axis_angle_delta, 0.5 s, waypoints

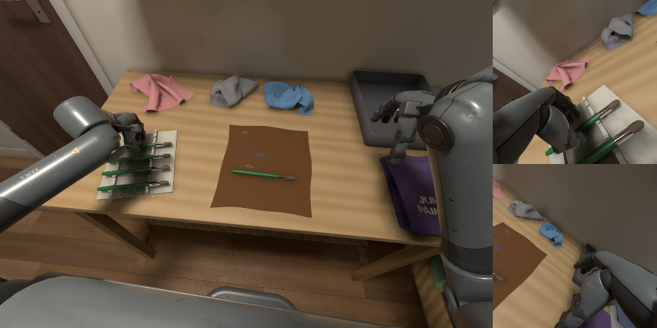R 462 -230 208, 0 0 -100, 100 0 0, 96, tips 17 -13 122, 29 106 123, 6 107 125, -18 107 121. L 511 390 36, 0 -1 -100, -97 -25 0, 28, tips 16 -25 124, 26 -70 125, 6 -69 125, -15 -70 121. Base. Head 8 55. Camera 122 10 549, 57 8 -82, 14 -99 0

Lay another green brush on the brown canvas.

right position: 0.0 0.0 0.0
left position: 0.0 -0.1 -0.8; rotation: 0.31 -0.91 0.26 0.1; gripper: 2.6; thumb: 0.0 -0.3 0.0; index: 0.0 0.2 0.0; middle: 0.0 0.1 0.0; ring: 0.0 0.2 0.0
base: 0.0 0.0 0.0
